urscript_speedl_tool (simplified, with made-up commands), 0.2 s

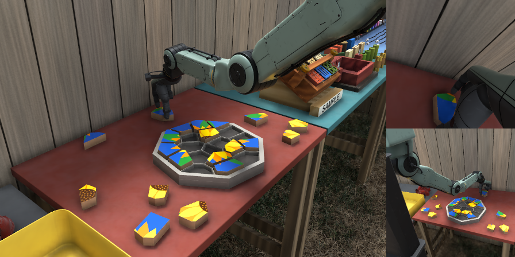R -116 569 1229, 0 100 0, -40 0 92, 53, tips 20 6 149, 19 105 150, 8 53 89, -13 48 80. Base. Camera 606, 0 47 88, 100 0 0

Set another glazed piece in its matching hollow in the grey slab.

speedl(in_tool([0.000, 0.001, 0.016, 0.00, 0.00, 0.00]), a=5)
rq_move(153)
set_thumb([0.000, 0.017, 0.000])
set_index([0.000, -0.022, 0.000])
set_middle([0.000, 0.000, 0.000])
set_ring([0.000, 0.000, 0.000])
set_base([0.000, 0.000, 0.00])
